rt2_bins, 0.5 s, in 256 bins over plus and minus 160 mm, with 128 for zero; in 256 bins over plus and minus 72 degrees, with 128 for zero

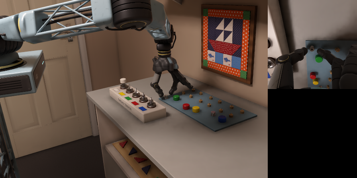R 710 162 44, 0 0 -100, 97 23 0, 31, tips 0 -28 175, 30 123 159, 0 26 178, -30 120 161. Base. Camera 351 -1066 541, 15 93 -35, 98 -19 -8

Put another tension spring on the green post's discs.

0 128 128 120 128 128 128 203 128 128 128 128 128 128 128 128 128 128 126 129 128 128 128
